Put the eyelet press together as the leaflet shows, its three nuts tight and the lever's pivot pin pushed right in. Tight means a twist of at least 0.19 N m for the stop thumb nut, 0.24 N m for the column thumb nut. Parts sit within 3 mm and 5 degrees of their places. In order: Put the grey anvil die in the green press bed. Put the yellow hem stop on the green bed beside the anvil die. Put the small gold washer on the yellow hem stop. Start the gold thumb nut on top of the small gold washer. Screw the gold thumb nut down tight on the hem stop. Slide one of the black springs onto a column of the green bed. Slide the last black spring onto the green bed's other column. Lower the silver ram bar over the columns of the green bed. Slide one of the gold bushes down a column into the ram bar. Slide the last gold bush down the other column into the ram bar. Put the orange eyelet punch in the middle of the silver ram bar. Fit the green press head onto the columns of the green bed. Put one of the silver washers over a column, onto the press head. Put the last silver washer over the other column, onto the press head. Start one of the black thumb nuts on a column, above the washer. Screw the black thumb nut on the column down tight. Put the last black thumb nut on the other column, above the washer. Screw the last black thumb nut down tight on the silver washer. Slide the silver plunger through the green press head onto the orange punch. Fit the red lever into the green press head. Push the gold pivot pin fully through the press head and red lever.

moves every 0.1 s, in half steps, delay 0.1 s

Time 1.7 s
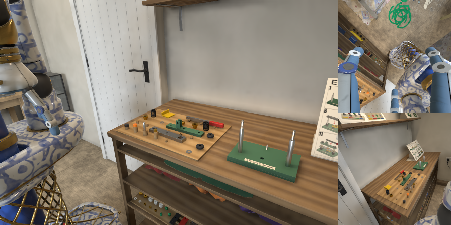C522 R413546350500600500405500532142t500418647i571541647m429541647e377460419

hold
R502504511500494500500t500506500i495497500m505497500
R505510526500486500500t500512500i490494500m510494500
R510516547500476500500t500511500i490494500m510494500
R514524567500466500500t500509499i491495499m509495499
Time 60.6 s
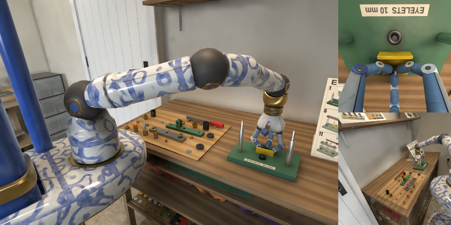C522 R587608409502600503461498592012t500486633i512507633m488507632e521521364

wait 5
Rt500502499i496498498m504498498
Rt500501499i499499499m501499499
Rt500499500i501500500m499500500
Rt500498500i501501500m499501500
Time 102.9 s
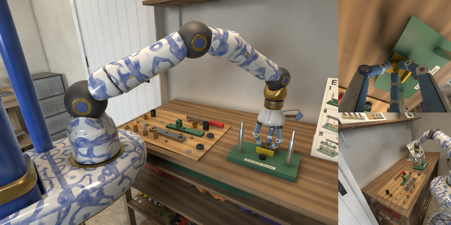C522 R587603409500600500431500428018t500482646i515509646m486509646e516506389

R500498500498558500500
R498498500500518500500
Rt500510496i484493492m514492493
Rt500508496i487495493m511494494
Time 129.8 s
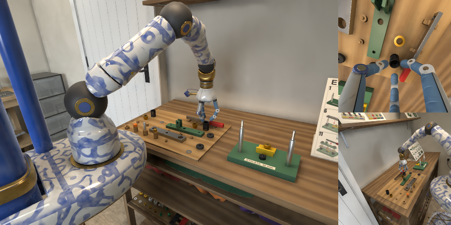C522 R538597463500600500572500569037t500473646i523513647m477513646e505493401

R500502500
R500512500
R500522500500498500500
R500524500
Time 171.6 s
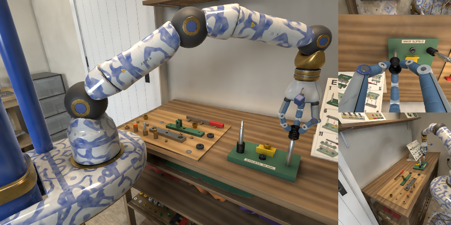C522 R593577383500600500460500592023t500481647i518510647m484510646e513500382

R500572500t501511495i484490491m512494494
R500568500
R500554500
R500538500
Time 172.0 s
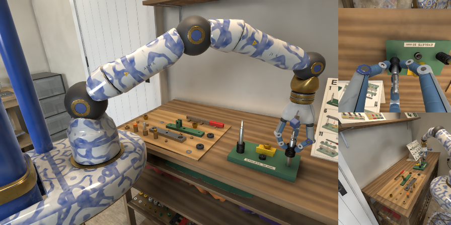C522 R593591383500600500460500592023t500481647i518510647m484510646e516504382

R498528500
R498524500
R500512500
hold
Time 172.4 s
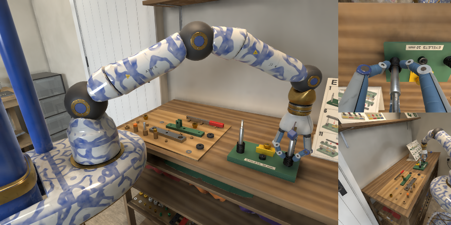C522 R593598383500600500460500592023t500481647i518510647m484510646e517506382

hold
R500502500t501508497i488493494m509496496
Rt500503499i496497498m503498499
Rt500499500i501500500m499500500
Rt500499500i501500500m499501500
Rt500498500i501501500m499501500
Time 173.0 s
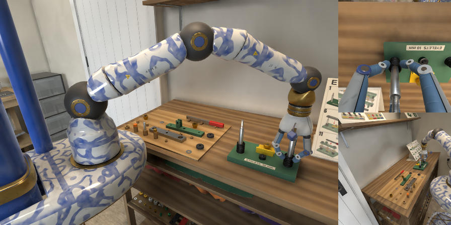C522 R593599383500600500460500592026t500479647i519511647m482510647e517507382

Rt500498500i502501500m498501500
Rt500495499i504502499m495503499
Rt500493500i505503500m494503500
Ri504503500m495503500
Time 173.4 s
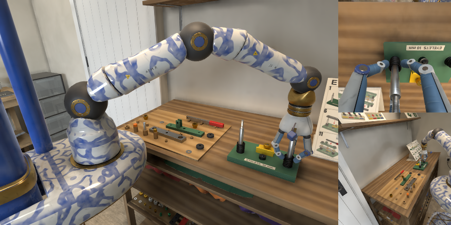C522 R593599383500600500460500592033t500475647i522512647m479512646e517507382

Rt500497500
hold
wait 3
R500498500
R500482500
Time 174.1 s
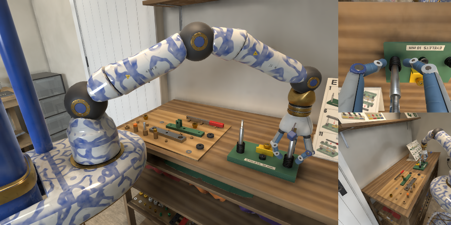C522 R593599383500600500460500592042t500471647i525515647m475514646e517507382

R500462500
R500436500
R500418498
R500404500
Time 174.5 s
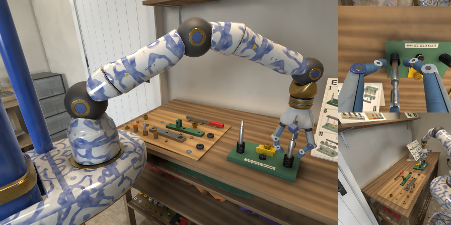C522 R593588383501600500460500592042t500471647i525515647m475515646e514501381

R495400503500502502500
R473420519500508502500e471456518
R451448536500516502500
R431470553500522502500
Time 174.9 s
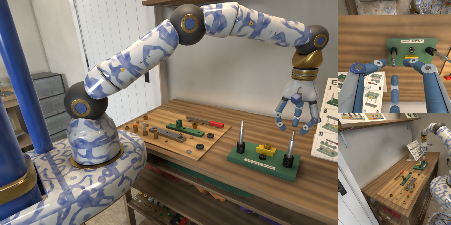C522 R589570386501600500464500593042t500471647i525515647m475515646e507491385

R421484561500528502500
R415490563500528502500
R414492565500528502500
R414498565500528502500
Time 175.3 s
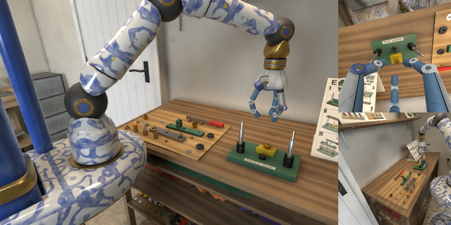C522 R574566397501600500481500598042t500471647i525515647m475515646e496480390

R415506563500528502500
R417518562502528502500
R419530562502528502500
R421540561500526502500
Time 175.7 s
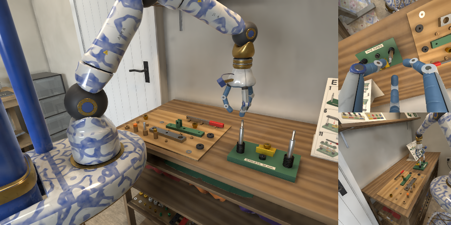C522 R556568411501600500503500600042t500471647i525515647m475515646e483471394

R422544559500524502500
R422544557502524502500
R424544557502526502500
R424546557500526502500
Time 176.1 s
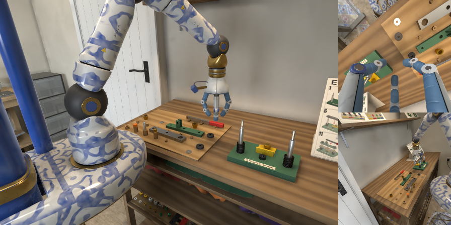C522 R536579426500600500525500597042t500471647i525515647m475515646e475468401

R424548557500524502500
R424546557500524500500
R424546557500526500500
R422546557502526502500
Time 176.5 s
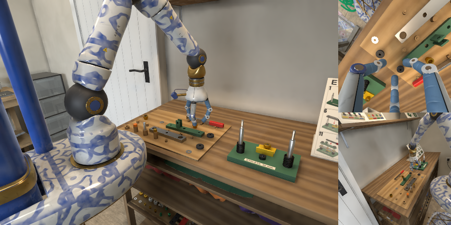C522 R519589438500600500543500590042t500471647i525515647m475515646e470469409

R425546555502524502500
R430542550500522500500
R437536546500520500500e474516544
R454528535502516500500e478514534
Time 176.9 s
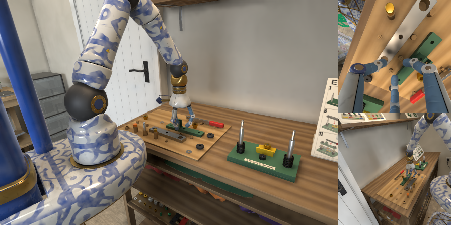C522 R505598449500600500557501582042t500471647i525515647m475515646e467471416

R468520524502510500500e487510522
R483510511e496504511
R495502505500502500500e500500502
Re502500498
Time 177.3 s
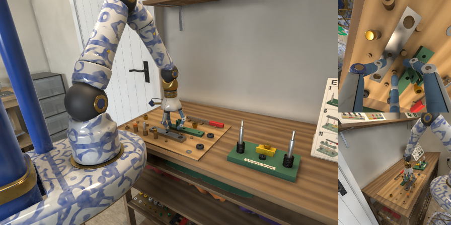C522 R497603455500600500564500577042t500471647i525515647m475515646e463474421

hold
Rt500488500i491495499m508495500
Rt500477500i491495501m508495501
Rt500478500i491495501m508495502
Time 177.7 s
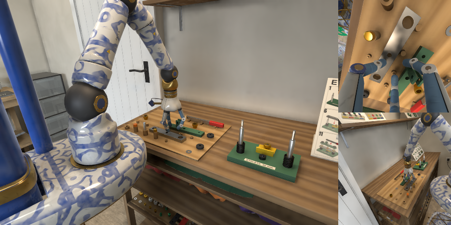C522 R497603455500600500564500577041t500464647i521513647m479512647e464474421

Ri491494500m510494500
Ri493495499
hold
Rm502499499
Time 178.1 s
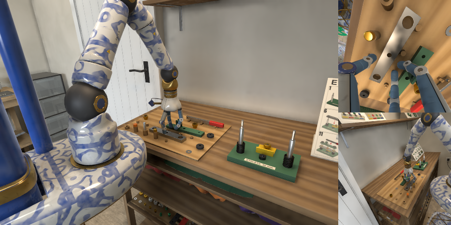C522 R497603455500600500564500577038t500447647i512507648m488507648e464474421

hold
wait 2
R500512500
R498526500502498500500
R498530500
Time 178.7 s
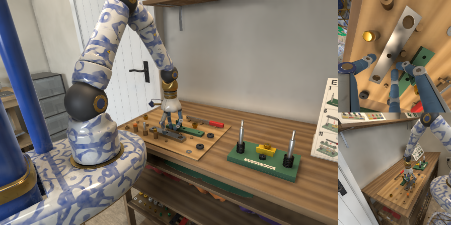C522 R497605455500600500564500577036t500446647i511506647m490506647e465475423

R500526500
R500516500
hold
hold
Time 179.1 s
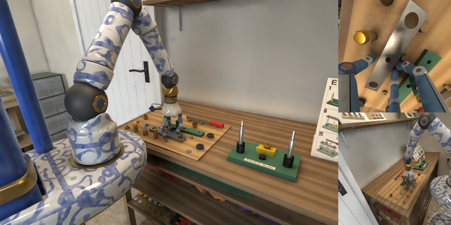C522 R497609455500600501563500577036t500446647i511506647m490506647e467477424

hold
R498500498t500503500i497499500m502499500
Rt500505500i495497500m504497500
R498498498t500505500i495497500m504497500
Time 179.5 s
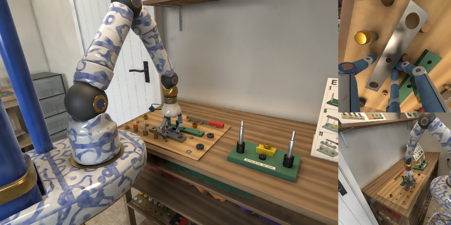C522 R497609455500600501563500577031t500449647i509505647m492505647e467477424

Rt500505500i495497500m505497500
Rt500505500i496498499m502499500
Rt500505500m501500499
Rt500501500
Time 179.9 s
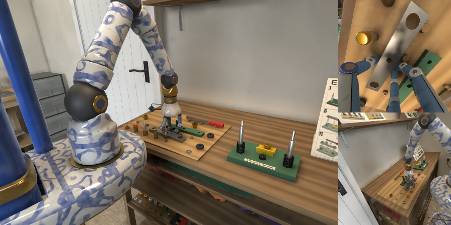C522 R497609454500600501563500577025t500454647i506504648m492504647e467477424

Rt500505499i491495495m509495495
R503500497t500510498i485491490m515491491
R506500493t500514497i481489486m519489487
R506500491m518490488
R508500491t500514497i481489487m518490488
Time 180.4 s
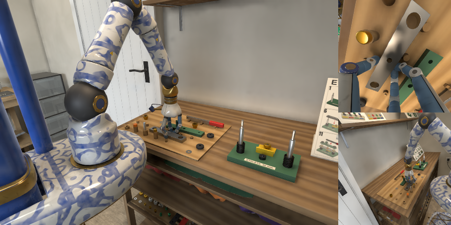C522 R497609454500600501564500577022t500456646i506503647m495503647e467477424

R508500490
R508498490
hold
R505500497
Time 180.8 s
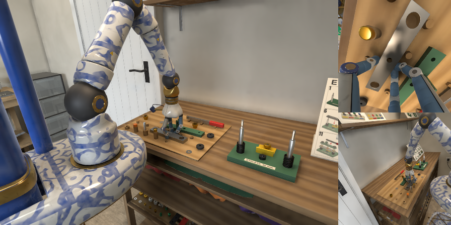C522 R498609452499600501564500577022t500456646i506502647m495503647e468477423

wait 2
Rt500487500i503503500m497502500
Rt500486500
Rt500486500i503503500m497502500
Rt500495500i503503500m497502500
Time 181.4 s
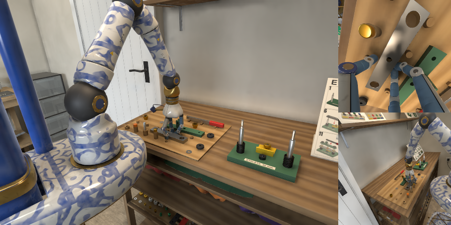C522 R499609452500600501564500577031t500446647i508503647m493504647e468477423

hold
Rt500497499i501501499
Rt500498499m499501500
Rt500499499
Rt500500501
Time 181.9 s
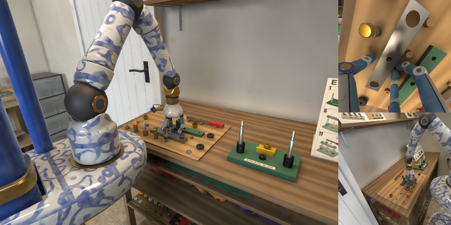C522 R499609452500600501564500577036t500446646i510506646m490506646e468477423

Rt500501501
Rt500501501
Rt500501501
Rt500500501
R495500505t500499500
R490500510498500500500t500497499
R487498514t500498499
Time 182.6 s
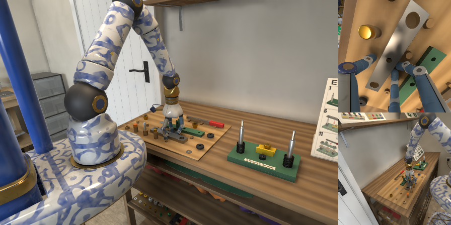C522 R498609453500600501564500577035t500446647i510506646m490506646e468477423

R487498514
R492500507500498500500t500501500
R498500502
hold
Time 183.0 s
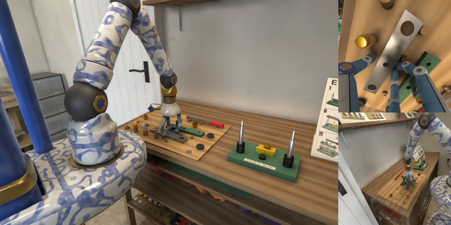C522 R496609455500600500563500578036t500446647i510506646m490506646e466477425

hold
Rt500505500i496498500m504498500
hold
Rt500505500i496497500m504497500
Rt500505500i496497500m504497500
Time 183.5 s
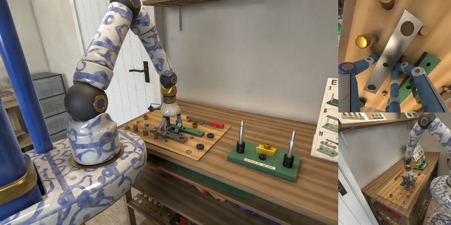C522 R496609455500600500563500578028t500451647i507504647m493504647e466477425

Rt500505500
R500498500t500501500
R500488500t500512498i485492489m516492489
R502476500t500525494i472485476m528485476
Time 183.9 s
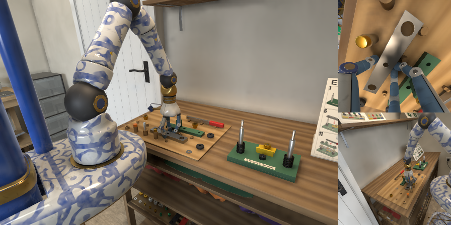C522 R496608455500600500563500578024t500453647i506502647m494502647e465476424

R500470500t500535489i465481464m536481463
R500472500t500531490i467484467m534483466
R500484500t500517493i465490469m535490469
Rt500490507i499511505m501512505
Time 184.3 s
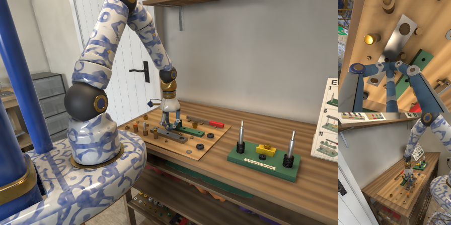C522 R496603455500600500563500578012t500480640i505491642m495490642e463474422

Rt500493507m501511504
Rt500495505
Rt500502502
Rt500505500i497501499m503501499
